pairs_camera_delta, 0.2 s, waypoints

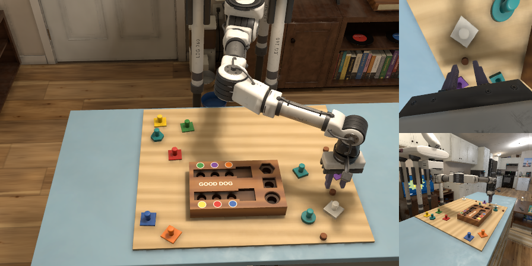R 407 152 1315, 0 71 70, -100 2 -2, 34. Base. Camera 1093, 0 -71 -71

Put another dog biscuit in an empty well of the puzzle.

position x=+2 y=+5 z=+4 rotation rx=-0.1 ry=+0.1 rz=-0.2 | base forward=+0 left=+0 turn_left=+0.0
